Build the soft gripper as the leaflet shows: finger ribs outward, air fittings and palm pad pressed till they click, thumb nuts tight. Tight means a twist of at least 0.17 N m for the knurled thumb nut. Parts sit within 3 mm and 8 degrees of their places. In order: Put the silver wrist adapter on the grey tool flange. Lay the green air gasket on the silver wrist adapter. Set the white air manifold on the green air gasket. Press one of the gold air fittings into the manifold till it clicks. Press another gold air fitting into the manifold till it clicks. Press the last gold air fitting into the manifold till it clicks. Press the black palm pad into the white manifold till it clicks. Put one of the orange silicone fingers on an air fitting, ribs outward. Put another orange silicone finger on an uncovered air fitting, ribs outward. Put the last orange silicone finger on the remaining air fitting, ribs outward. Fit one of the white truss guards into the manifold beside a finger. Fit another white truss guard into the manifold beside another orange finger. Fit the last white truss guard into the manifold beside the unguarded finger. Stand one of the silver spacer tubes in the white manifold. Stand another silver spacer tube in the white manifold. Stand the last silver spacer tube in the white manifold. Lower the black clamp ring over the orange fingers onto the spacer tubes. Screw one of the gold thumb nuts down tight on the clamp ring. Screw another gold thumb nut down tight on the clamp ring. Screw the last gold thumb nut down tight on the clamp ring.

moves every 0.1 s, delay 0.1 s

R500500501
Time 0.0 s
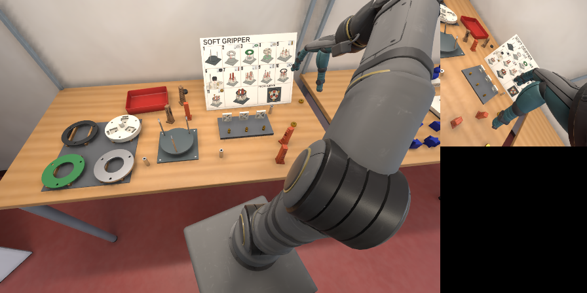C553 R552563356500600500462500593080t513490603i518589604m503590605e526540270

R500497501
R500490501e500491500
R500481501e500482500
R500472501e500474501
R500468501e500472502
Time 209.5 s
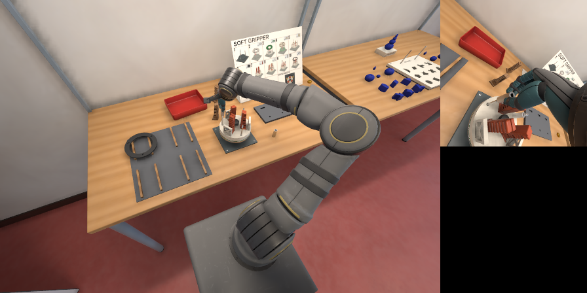C553 R499620391502600501486500599008t513529605i520550605m506549605e557562308

R500520500t501512496i500496499m499492496e502506505
R500524500
R500525500
R500524500
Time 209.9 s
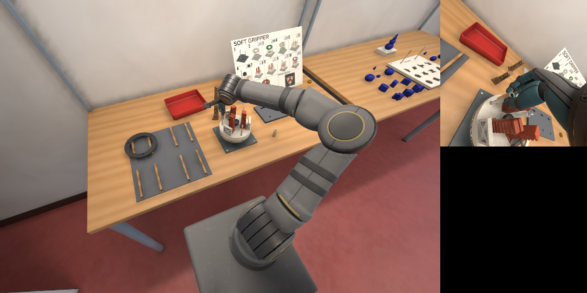C553 R499625391503600501486500599007t513529605i520550605m506549605e558563310

R500521500
R500517500
R500512501
R500507501
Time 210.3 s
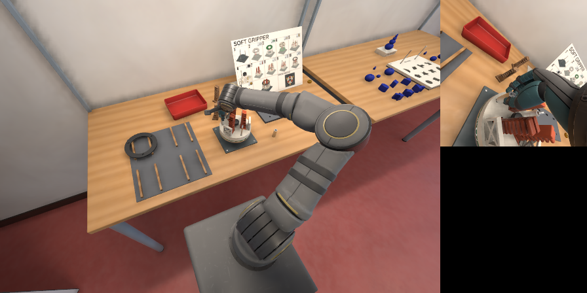C553 R499632391503600501486500599007t513529605i521550605m505549605e557564311

hold
hold
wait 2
Rt500506498i500498499m500497498
Rt499500500i500499500m500499500
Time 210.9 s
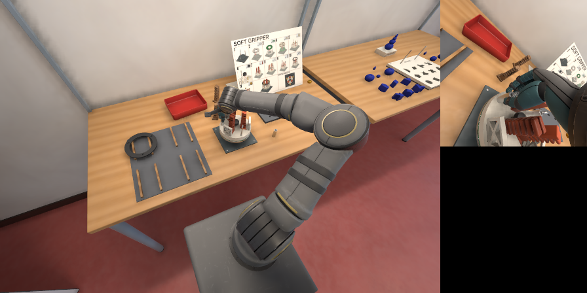C553 R499634391502600501486500599007t513529605i521549605m505549605e557564312

Rt500499500i500501500m500501500
Rt500499500i500502500m500502500
R500500500t500498500i500503500m500503500
Rt500498500i500504500m500503500
Rt500491499i500508500m500508500
Rt500492499
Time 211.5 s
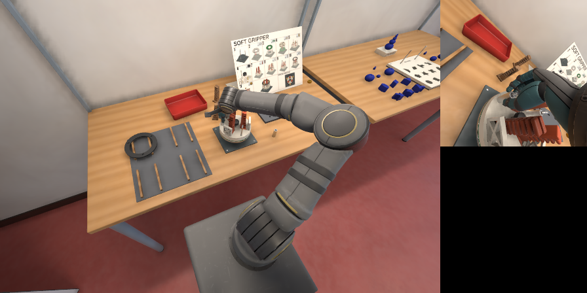C553 R499634391502600501486500599015t513526605i521553605m506553605e557564312

Rt500494499i499505500m500506500
Rt500498500
hold
hold
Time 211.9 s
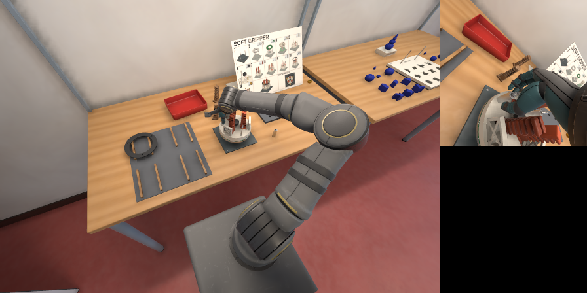C553 R499634391502600501486500599028t513519605i520559605m506560605e557564312

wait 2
R500493501
R500481501e502498496
R500467500e502495492
R500454500e502493490
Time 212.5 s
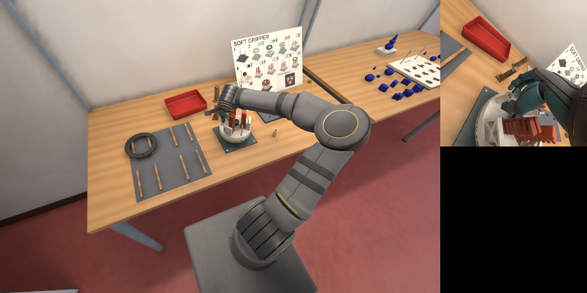C553 R499631391503600501486500599028t513519605i520559605m506560605e557564311

R501445500e500491489
R501440500e498491490
R508443500500503500500
R519450499500507500500
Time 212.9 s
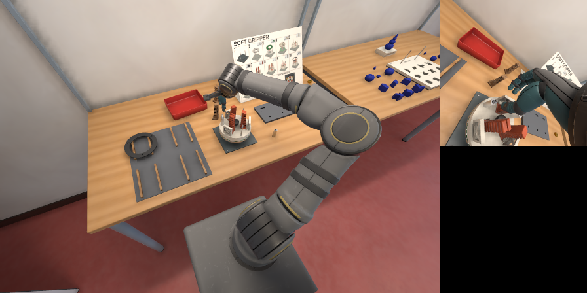C553 R499614391502600501487500599028t513519605i520559605m506560605e558562308

R535470498500513501500
R549497498499518501500
R558521498499521501500e514499479
R562535498499523500500e514501481
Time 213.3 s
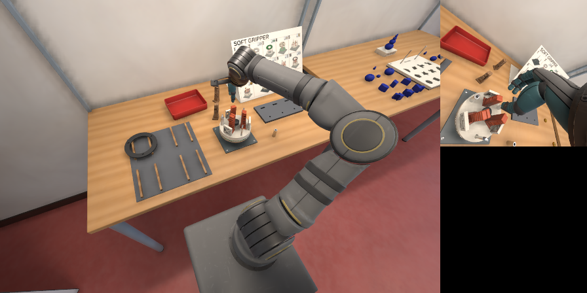C553 R510605390502600500501500600028t513519605i520559605m506560605e559558302

R563541498500523500500e513502483
R563542497500523500500e510502485
R563542497500523500500e509503488
R563541497500523501500
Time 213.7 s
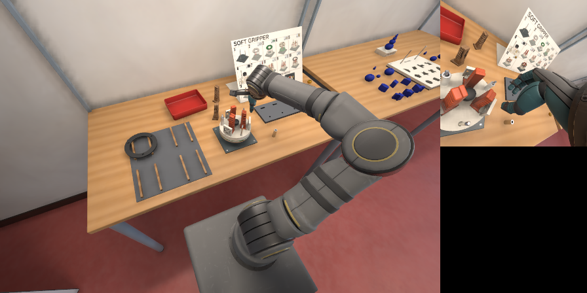C553 R533620389501600500529500596028t513519605i520559605m506560605e564559295

R562542497500523501500
R560542498500522500500
R553541498500520500500e508510504
R540539499500515500500e509512507
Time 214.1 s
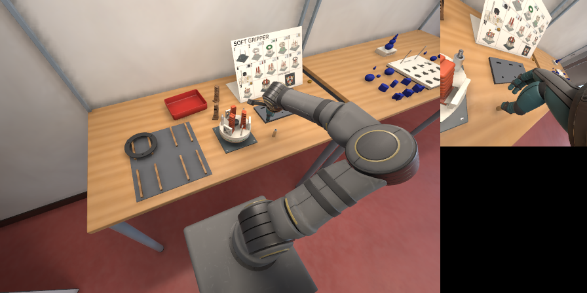C553 R550632389500600500549500587028t513519605i520559605m506560605e565561294

R526531499500510500500e508511506
R513520499
hold
hold
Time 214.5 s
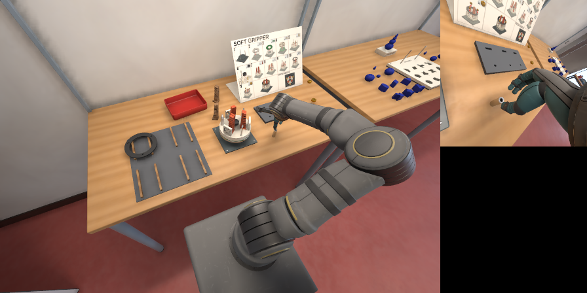C553 R559641388500600500559501581028t513519605i520559605m506560605e568564296

hold
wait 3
R500507501
R500515501501500499500
R500521501
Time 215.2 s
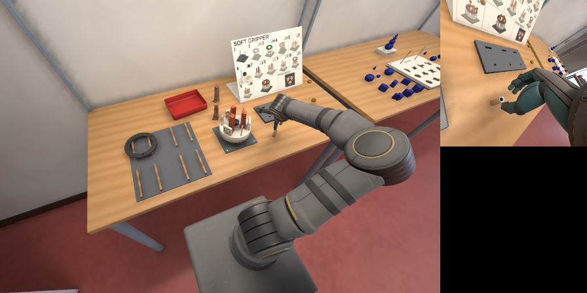C553 R559642388500600500559500581028t513519605i520559605m506560605e568564297

R499522500
R500519500500500500500
R500515500
R499509501
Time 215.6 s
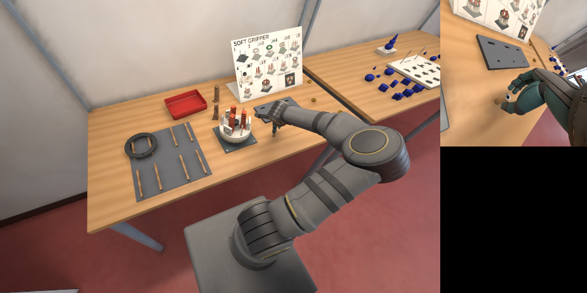C553 R559649388501600500559499581028t513519605i520559605m506560605e569567299

hold
hold
R500500500
hold
hold
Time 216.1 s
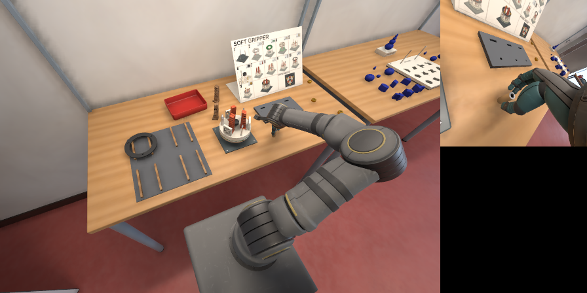C553 R559651388500600500559500581028t513519605i520559605m506560605e569568300

Rt500506500i500496500m500495500
hold
Rt500506500i500496500m500495500
Rt500505500i500495500m500495500
Rt500504500m500495500
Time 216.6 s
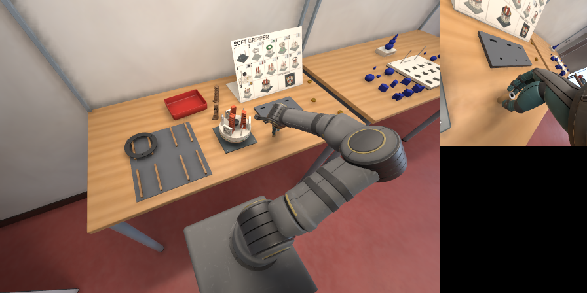C553 R559651388500600500559500581018t513524605i520556605m506555605e569568300

Rt500504500i500495500m500495500
Rt500505500i500495500m500495500
Rt500500499i500495500m500499500
Rt500502500i500498500m500499500
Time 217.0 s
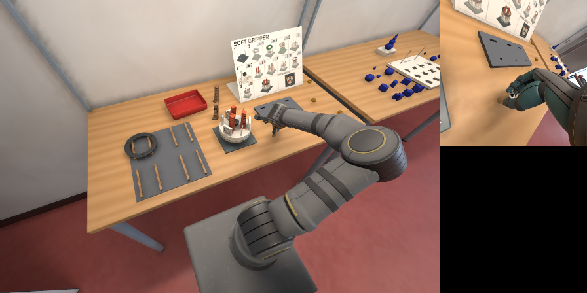C553 R559651388500600500559500581010t513527605i520551605m506550606e569568300

Rt500506498i500499499m500498499
Rt501511497i499498499m499496498
Rt501510497
Ri499496499m500495498
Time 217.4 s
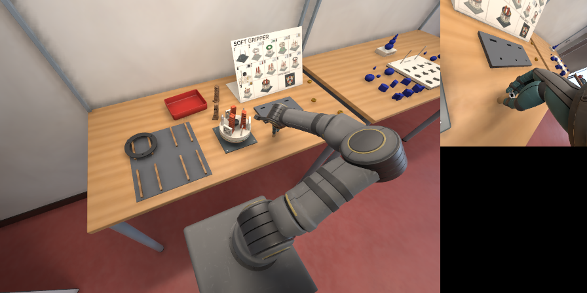C553 R559651388500600500559500581009t513528605i520550605m506550606e569568300

hold
hold
hold
hold
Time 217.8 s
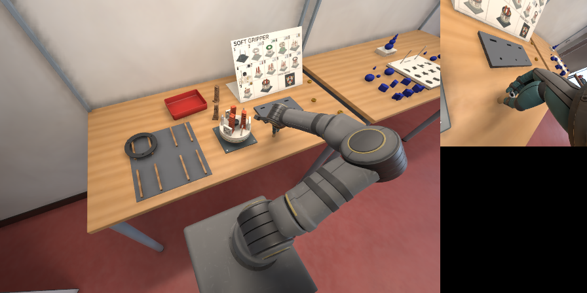C553 R559651388500600500559500581008t513529604i520550606m506550605e569568300

Ri499495498m499495498
R500494500
R500483500t501509497e499495494
R497470499500501500500e496489490
R491458498500502500500e492483487
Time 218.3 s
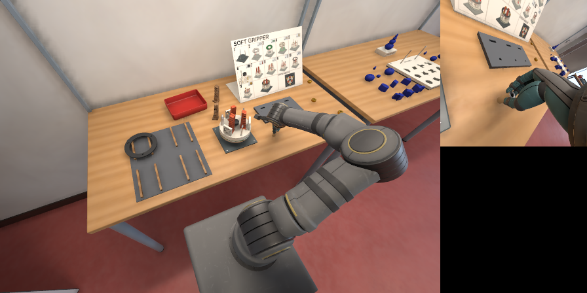C553 R559649388500600500559500581008t513529604i520550605m505549605e569567299

R481452495500504500500e486478488
R470452492500506500500e481476490
R459456488499508500500t501510497m500495498e477476493
R451460486499509500500t501511497e475477497
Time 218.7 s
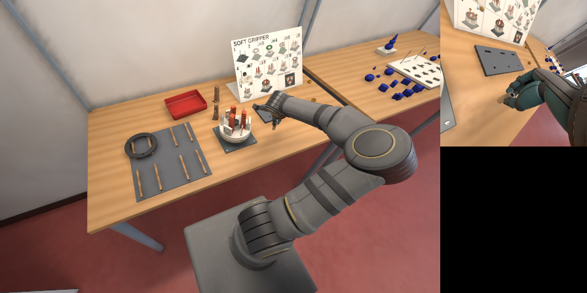C553 R555635387500600501562499579008t513529604i520550605m505549605e565561295

R446463484499510500500e473479500
R444465483500510500500i499494499e472480502
R444467483500511500500i499494498m500494497e471482504
R444468483500511500500e471484506
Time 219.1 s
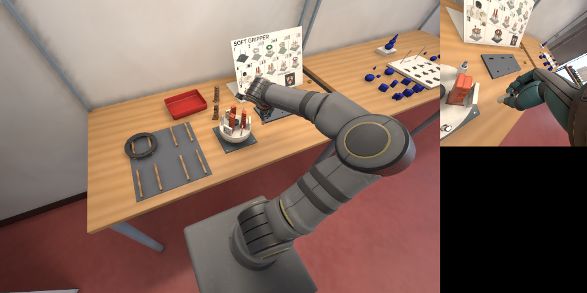C553 R539623382500600501570499572008t513529604i520550605m505549605e557553294

R450477485499510500500e473489508
R460492488499508500500e478493510
R473502493
R486505497
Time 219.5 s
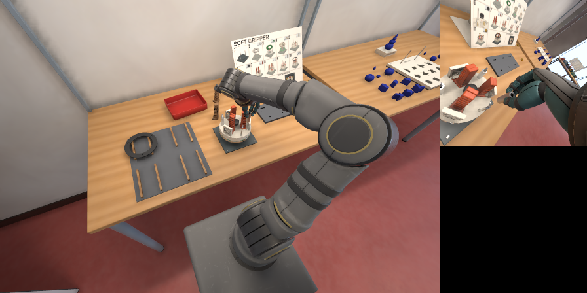C553 R522615377501600501577499563007t513529605i520549605m506549605e548549296

hold
hold
hold
hold
hold
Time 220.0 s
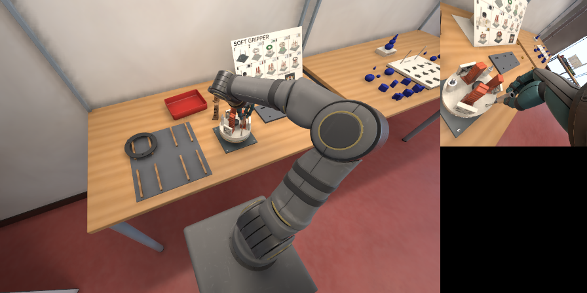C553 R519616376500600500579500562007t513529605i520549605m506549605e546549298

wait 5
R500503500501501499500
R500506499
R500509499
R500510499
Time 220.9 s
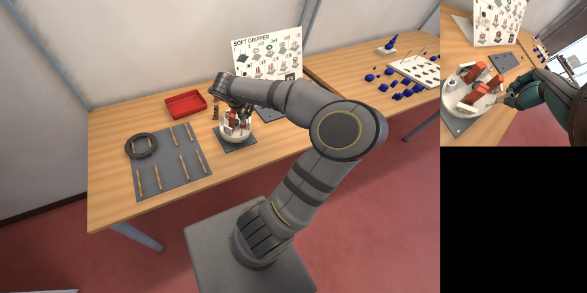C553 R519617376501600501579498561007t513529605i520549605m506549605e546549298

R500510500
R500511500
R500515501
R500520501
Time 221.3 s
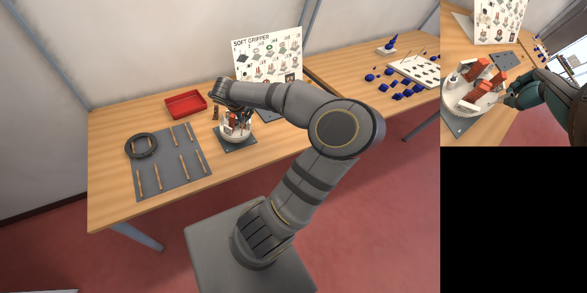C553 R519621375501600501579498561007t513529605i520549605m506549605e546549299

R500524501
R500525500e503507512
R500524500
R500521500
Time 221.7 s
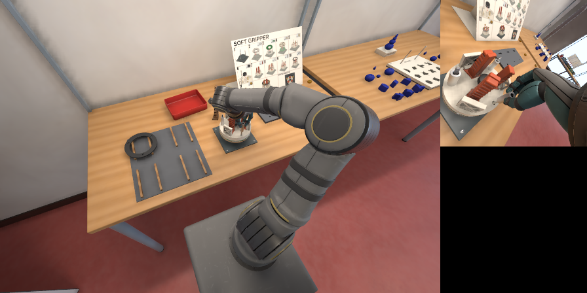C553 R519628376501600501579498561007t513529605i520549605m506549605e546550302

R500517500
R500512500
hold
R500503501
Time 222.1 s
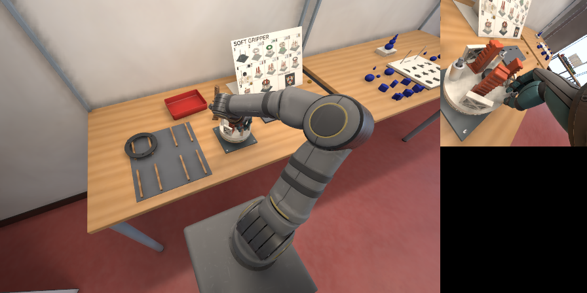C553 R519634375501600501579498561007t513529605i520549605m506549605e546552305

hold
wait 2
Rt501509498i499496499m499496499
Rt500503499i500499499m500499499
Rt500499500i500501500m500501500
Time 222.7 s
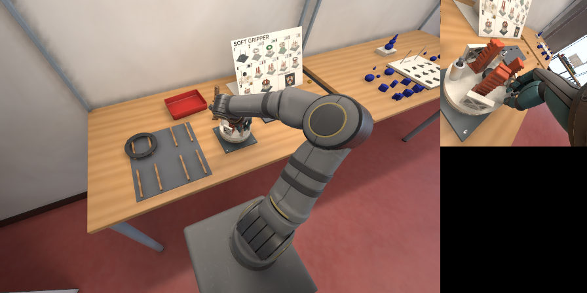C553 R519634376501600501579498561008t513529605i520549605m506549605e546552305

Rt500499500i500501500m500501500
Rt500498500i500502500m500502500
Rt500498500i500503500m500503500
Rt500494500i500506500m500506500
Rt500490499i500511500m500511500
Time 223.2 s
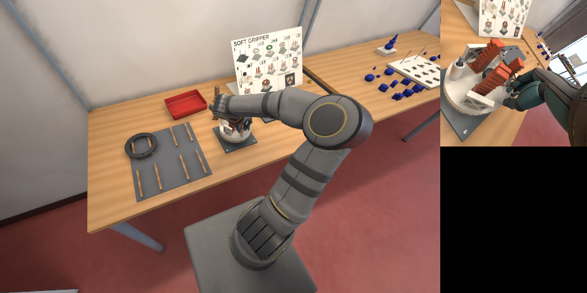C553 R519634376501600501579498561013t513526605i520552605m506551605e546552305

Rt500490499i500510500m500510500
Rt500493500
Rt500497500
hold
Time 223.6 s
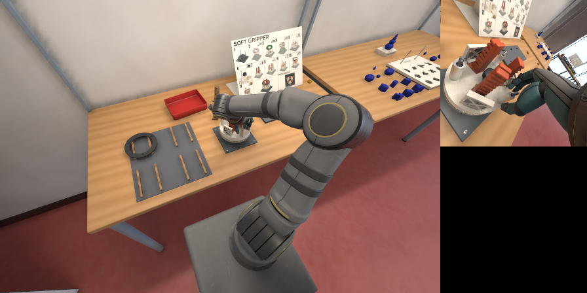C553 R519634376501600501579498561033t512516604i520562605m506562605e546552305

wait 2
R500498500
R500488500
R500476500
R500466500e498491484
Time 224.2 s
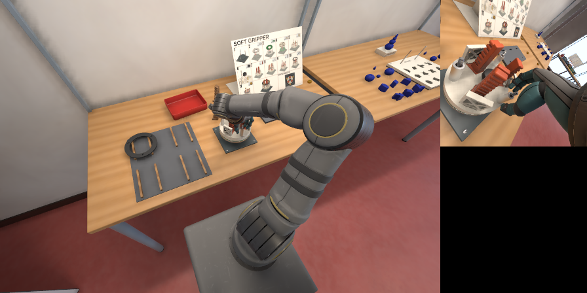C553 R519633376501600501579498561034t512516604i520563605m506563605e546552305

R499462500e499492484
R493460499500497500500e498493485
R483461498500494500500e496493487
R466471495500487500500e493494494
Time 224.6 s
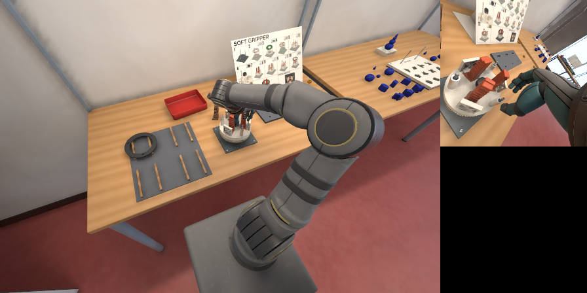C553 R518620375501600501578498562035t512516604i520563605m506563605e546549300

R450485492500482500500e490497502
R438502490499478500500e487500511
R434513489499476500500e485502517
R433519489499475500500e483504521
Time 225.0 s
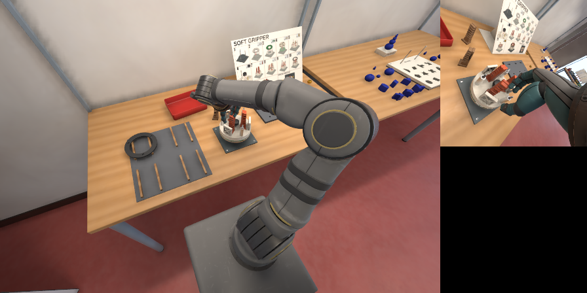C553 R502616373501600501565498576035t512516604i520563605m506563605e543548299

R434521489500476500500e481506523
R436522489500477501500e480508525
R438522489500478501500e479510525
R441521490500478501500e479511526
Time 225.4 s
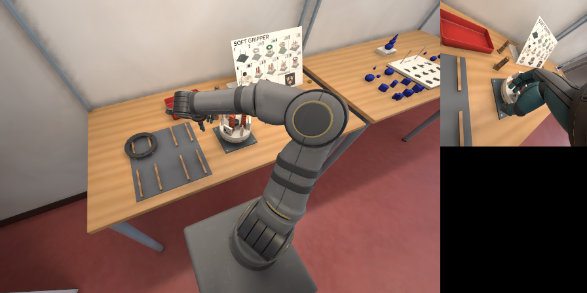C553 R481622369501600501543498590035t512516604i520563605m506563605e537549306

R443520491500479501500e478513526
R445519491499480501500e477514525
R447519491499480501500e476516524
R449518491500481500500e476517522
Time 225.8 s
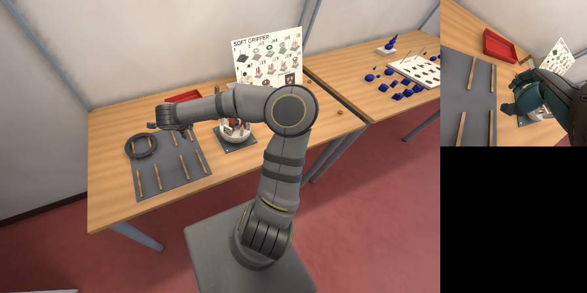C553 R462629366501600501521499598035t512516604i520563605m506563605e530553315

R450517492500482501500
R451517492500482501500
R453516492500483501500
R455516493500483500500
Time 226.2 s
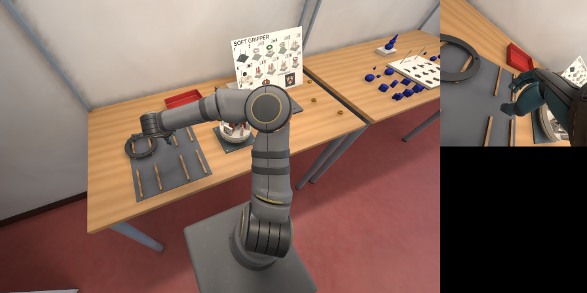C553 R446635364500600501500499600035t512516604i520563605m506563605e522559322

R456515493500484500500
R457515493500484500500e476520513
R458514493500485501500e477521512
R459514493500485501500
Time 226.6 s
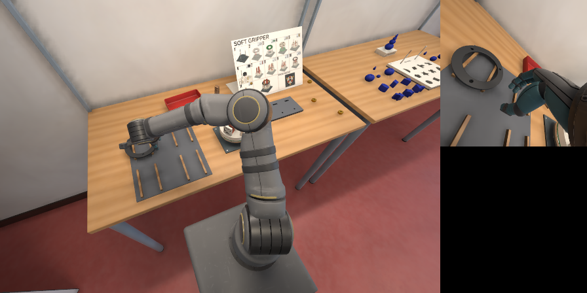C553 R432640361501600500482500598035t512516604i520563605m506563605e513565326

R461514493500485501500
R464513494500486501500
R468511495500488501500
R478507497500492500500
